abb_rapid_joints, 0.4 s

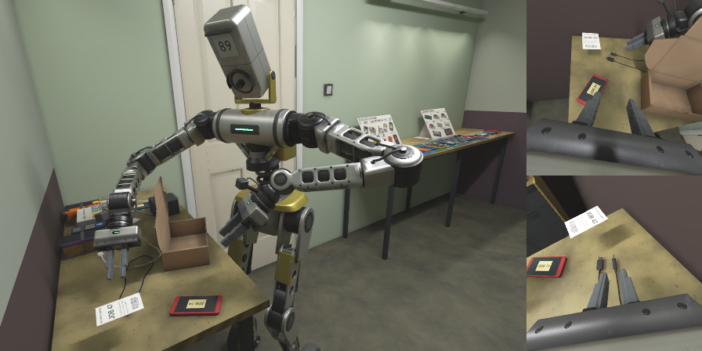R joints 53 42 -71 90 -117 36 0, 561 -112 68, 52 51 -69, 71 -71 0, 21. L joints 60 70 -85 139 -145 40 41, 383 119 154, 54 -54 -64, -71 -71 0, 46. Torso joints 439. Base. Camera 892 573 523, -80 -52 -29, -53 85 -3
T_ROB_R: MoveAbsJ [52.7,42.1,-71.0,89.9,-117.0,36.1,0.1], vmax, fine, tool0;
T_ROB_R: g_MoveTo 20.6;
T_ROB_L: MoveAbsJ [60.0,69.6,-84.9,138.7,-144.8,39.7,41.3], vmax, fine, tool0;
T_ROB_L: g_MoveTo 46.3;
Set_torso [439.2];
Set_base [0.0,0.0,0.0];

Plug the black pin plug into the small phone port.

T_ROB_R: MoveAbsJ [53.8,38.4,-71.6,86.4,-118.9,39.1,2.3], vmax, fine, tool0;
T_ROB_L: MoveAbsJ [60.0,69.6,-84.9,138.6,-144.7,39.5,41.2], vmax, fine, tool0;
Set_base [0.2,-0.1,0.0];
